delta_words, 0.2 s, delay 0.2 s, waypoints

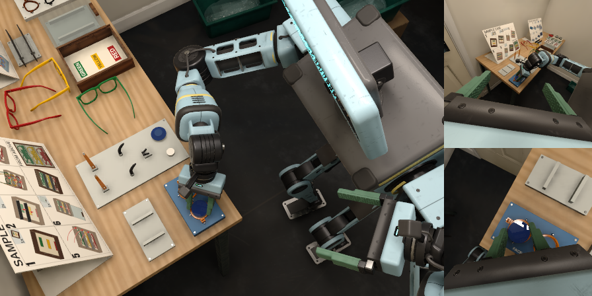R -83 1074 356, -12 91 -39, -96 0 28, 45. L 184 723 209, -83 42 37, 43 6 90, 110. Base. Camera 1122, -2 90 44, 100 2 0

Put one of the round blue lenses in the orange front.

R left 1 down 8 tipaway 1 close 3 L right 0 tipaway 0 B499501500
